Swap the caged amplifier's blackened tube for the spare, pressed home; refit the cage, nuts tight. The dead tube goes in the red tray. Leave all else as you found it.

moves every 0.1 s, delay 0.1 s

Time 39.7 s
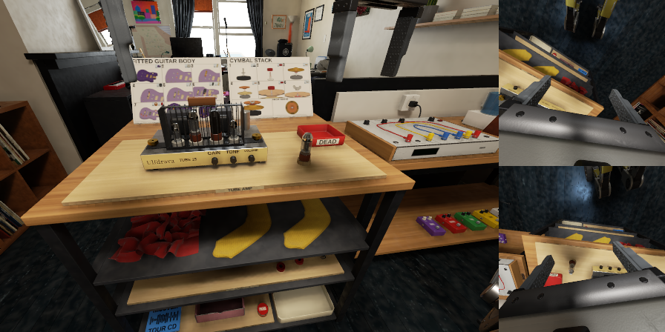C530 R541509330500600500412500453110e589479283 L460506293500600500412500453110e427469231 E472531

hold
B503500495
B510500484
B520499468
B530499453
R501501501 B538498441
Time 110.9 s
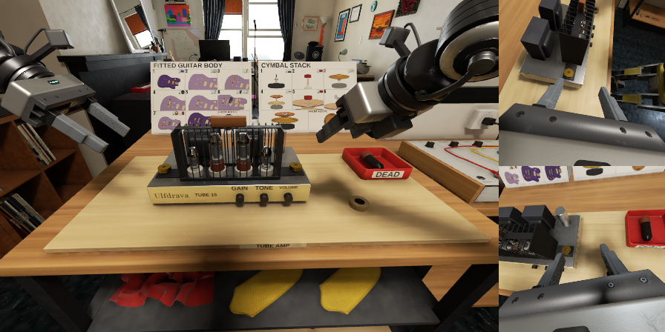C530 R542535343480571568596500529066e609494260 L438535338571571502503500400066e382515270 E503530

done
